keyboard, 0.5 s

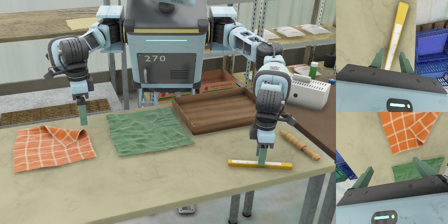R -276 573 1024, 0 100 -1, -29 1 96, 110. L 305 717 980, 1 100 0, -9 0 -100, 42. Base. Camera 757, 0 49 87, 100 0 0

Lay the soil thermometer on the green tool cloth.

L> f29
